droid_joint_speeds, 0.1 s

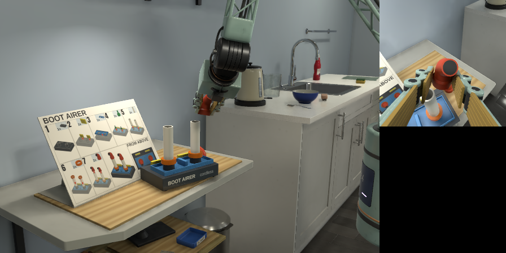R joints -14 35 134 -91 53 0, 660 -121 259, 31 -75 -59, -95 -25 -18, 41. Torso joints 179. Base. Camera 486 1211 518, 17 -96 -24, -99 -17 0

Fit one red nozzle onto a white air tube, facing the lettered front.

[-0.23, 0.25, 0.17, -0.65, 0.50, -0.02, 0.81, 0.000, 0.000, 0.000, 0.00]
